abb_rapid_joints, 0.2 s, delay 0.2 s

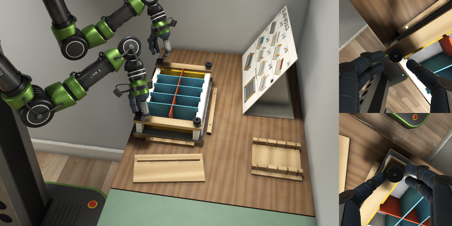R joints -43 13 98 -39 -111 -98, 449 48 958, -4 6 -100, -60 80 7, 31, tips 0 -25 145, 12 24 146, -12 23 146. L joints 33 5 115 35 -104 121, 450 396 989, -5 4 -100, 76 -64 -7, 36, tips 0 27 146, 12 -26 147, -12 -26 146. Torso joints 711. Base. Camera 737 -955 1833, -14 75 -64, 98 18 0
T_ROB_R: MoveAbsJ [-43.1,13.4,98.1,-38.7,-110.7,-97.9], vmax, fine, tool0;
T_ROB_R: g_MoveTo 31.4;
T_ROB_R: Set_thumb [0.0,-25.0,144.7];
T_ROB_R: Set_index [11.5,23.8,146.5];
T_ROB_R: Set_middle [-11.5,23.1,146.4];
T_ROB_L: MoveAbsJ [32.8,4.9,114.5,35.4,-104.1,120.8], vmax, fine, tool0;
T_ROB_L: g_MoveTo 36.0;
T_ROB_L: Set_thumb [0.0,26.9,145.5];
T_ROB_L: Set_index [11.5,-26.2,146.9];
T_ROB_L: Set_middle [-11.5,-26.3,146.4];
Set_torso [710.9];
Set_base [0.0,0.0,0.0];

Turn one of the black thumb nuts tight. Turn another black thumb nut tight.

T_ROB_R: MoveAbsJ [-43.1,10.8,101.9,-36.0,-102.0,-112.1], vmax, fine, tool0;
T_ROB_R: g_MoveTo 32.5;
T_ROB_R: Set_thumb [0.0,-25.1,145.3];
T_ROB_R: Set_index [11.5,24.8,146.4];
T_ROB_R: Set_middle [-11.5,24.1,146.3];
T_ROB_L: g_MoveTo 36.4;
T_ROB_L: Set_thumb [0.0,26.2,145.1];
T_ROB_L: Set_index [11.5,-26.6,146.9];
T_ROB_L: Set_middle [-11.5,-26.2,146.3];
Set_base [-0.2,-0.2,0.0];
